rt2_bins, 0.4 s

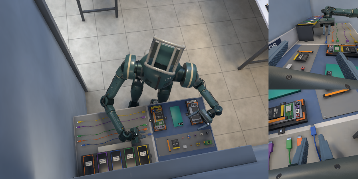R 476 -35 905, -23 71 -66, 95 30 -1, 24. L 349 320 1000, 55 -83 -7, -80 -50 -35, 110. Base. Camera 690 -162 2515, -33 0 -94, -13 99 5

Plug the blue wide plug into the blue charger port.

0 120 155 105 128 128 126 198 128 128 128 128 128 128 0 128 128 128
